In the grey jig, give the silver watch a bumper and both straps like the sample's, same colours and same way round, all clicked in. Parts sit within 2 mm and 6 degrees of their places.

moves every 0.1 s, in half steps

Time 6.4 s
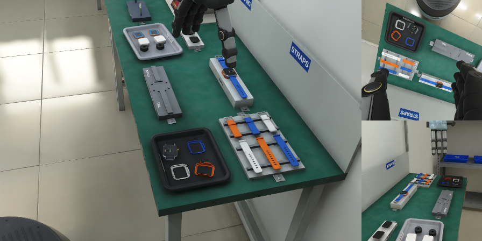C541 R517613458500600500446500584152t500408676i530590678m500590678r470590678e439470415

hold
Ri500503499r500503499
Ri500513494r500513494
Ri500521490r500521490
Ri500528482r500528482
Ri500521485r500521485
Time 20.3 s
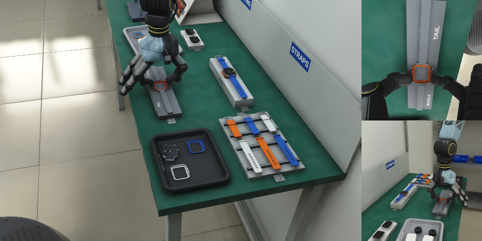C541 R486673500500600500403500475038t500468658i530619662m500529660r470615665e462504444

R500494500i500505496r500508493
R500482500r500507494
R500474500i500503497r500505496
R498470500i500502498
R500476500i500503497
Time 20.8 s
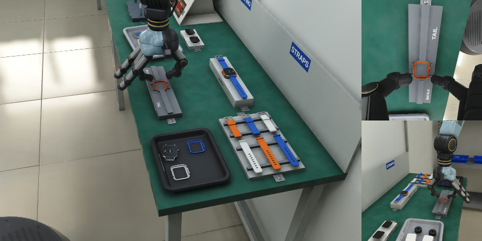C541 R486667500500600500403500475039t500468658i530621660m500530660r470625657e461501442

R500486500i500504496
hold
hold
R501486496t500501500i500503497
R500472486500502500500t500503500i500502498m500496499
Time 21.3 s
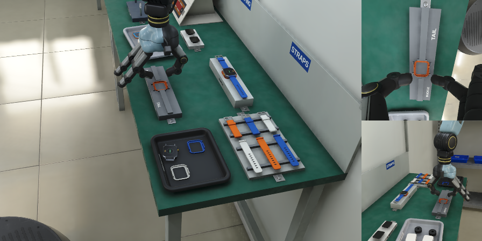C541 R486665500500600500403500475038t500468658i530621660m500530660r470624657e460499441

R500466460500504500500t500501500i500503497m500499500r500500499
R502472432500506500500t500503499i500503497m500495498r500499501
R504482410500508500500t500500501i500505496m500501500r500501499
R503490399500510500500r500504496
R502496395500512502500t500499500m500502501r500503497
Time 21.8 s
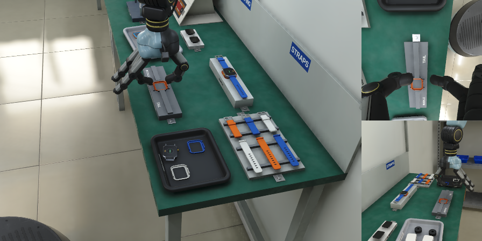C541 R487659479501600500402501482035t500469658i530622659m500528659r470623659e457491429

R504498395500512502500i500504496
R504500393500512500500r500503497
R502500395500512500500
R502500395500510500500i500504496
R504502393498510502500
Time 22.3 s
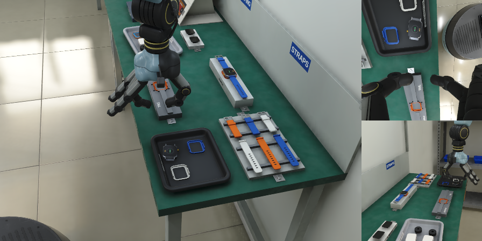C541 R488659451500600501400500492036t500469657i530622660m500528660r470622659e455486413

R504506395498512502500i500503497
R503512399500512500500i500504496
R501526413500510500500
R500538431i500503497
R501542464498504500500
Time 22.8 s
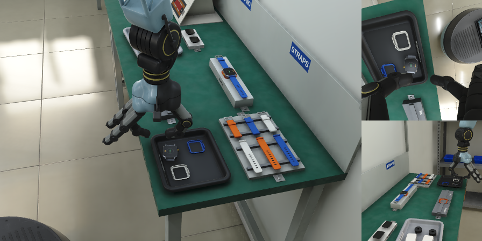C541 R488666429500600500400500500036t500469657i530621660m500528660r470622659e456488400

R502534486
R500518500
Ri500503497
hold
R500500500
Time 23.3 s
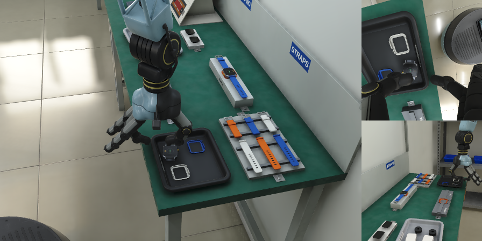C541 R488669428500600500400500501036t500469657i530620661m500528660r470622659e459491402

R500502500i500503497
R498506500501500506500e506512485
R498512500500500510500i500503497e513524466
R500516498500500516500i500503497e522538447
R502516498501500518500i500503497e525544443
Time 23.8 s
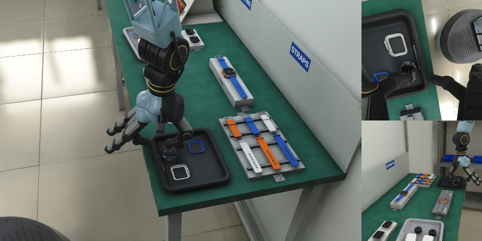C541 R488672428491600500400491501036t500469657i530617663m500529660r470622659e461495396

R500514500502500516500i500503497e519538456
R500510502500500510500e512528472
R500508502501500508500i500505496e509520483
R500508502501500506500i500506495e508516489
R504506499e505510493
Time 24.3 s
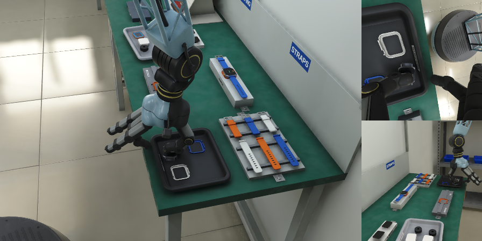C541 R488674428483598500402483501035t500470657i530618663m500529660r470622659e465502389

R506502499t500500501i500505496e503504494
R512502500i500505496
R518502501t500499502
R520500503i500503497
R518500503i500503497
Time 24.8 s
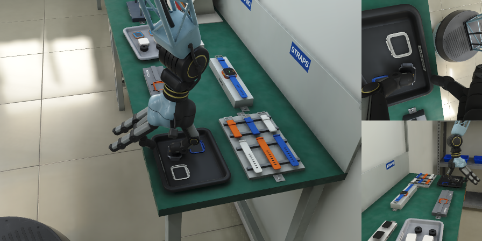C541 R492674428483599500401483501035t500471657i530622660m500529660r470622659e466503388

R514502502t500497502
R510500501i500504496
R506494501
R504486501500500498500
R517482496500500490500i500503497
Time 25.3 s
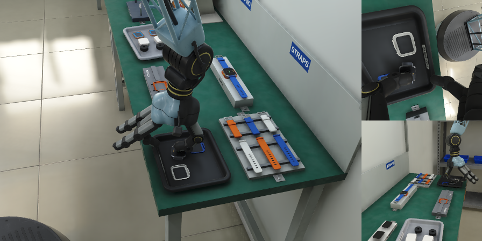C541 R494672428484599501401484501037t500468659i530622660m500529660r470622659e465503387

R531482495499500480500t500500499
R535486495499500478500t500501499
R527492496499500480500
R516496498500500486500i500503497
hold
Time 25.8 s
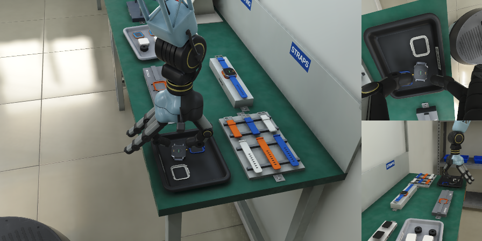C541 R501670428500600500400500501036t500469658i530621661m500529660r470622659e462496395

hold
Ri500503497
R500502500
R500514498500502500500
R500526498i500503497
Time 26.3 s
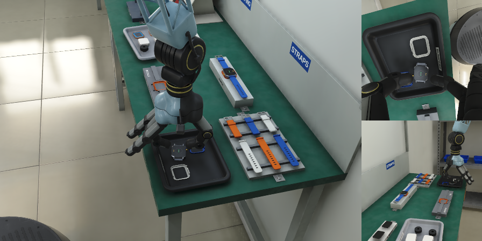C541 R501672427500600500400500502036t500469658i530619662m500529660r470622659e463497396

R500530500
R500524500i500503497
R500514500i500507494
hold
R500500500
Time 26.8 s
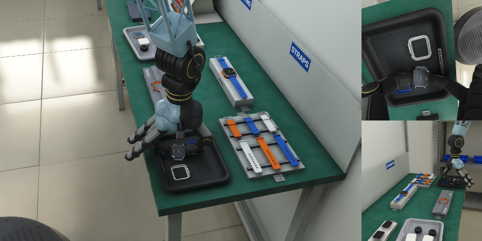C541 R501676427500600500400500502036t500469658i530623659m500528660r470622659e465500397

hold
Rt500502500m500499501r500503498
Rt500505500m500495500
hold
Rt500504500m500495500
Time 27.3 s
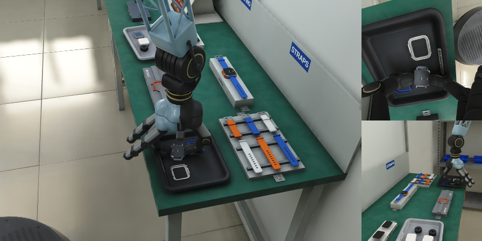C541 R501676427500600500400500502030t500473658i530625657m500526660r470624657e465500397

Rt500503500m500496500
Rt500500499i500499501m500497499r500499501
Ri500496503r500494505
Ri500495505r500493506
Rt500502499i500495504m500496499r500492506
Ri500493505r500493506
Ri500494505r500493505
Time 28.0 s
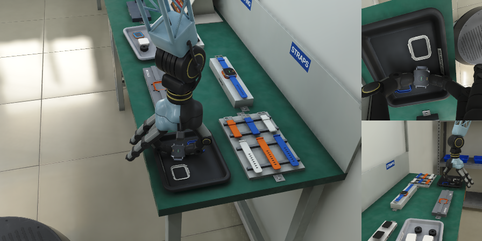C541 R501676427500600500400500502030t500472658i530618662m500525660r470616664e465500397

R500500500i500493505
R500488500500502500500i500495504r500497502
R500474502500506500500i500498501r500498501
R499454508500520498500i500498501
R495440518500536498500
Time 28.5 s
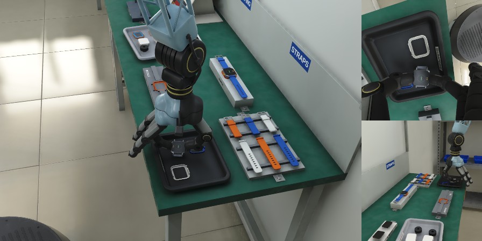C541 R501671428500600500400500509030t500472658i530612667m500525661r470610668e462496397

R493442535500554500500
R491454549500568502500
R489470561500574502500
R486480565500574500500
R486488567500574500500
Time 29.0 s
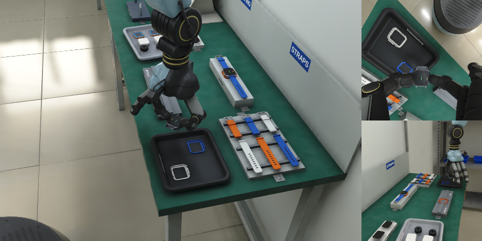C541 R498660441500600500423500564030t500472658i530611668m500525661r470610668e455487412

R486494567500574500500
R488498569500574502500
R486500569500572502500
R486500569500572500500
R486498569500574498500
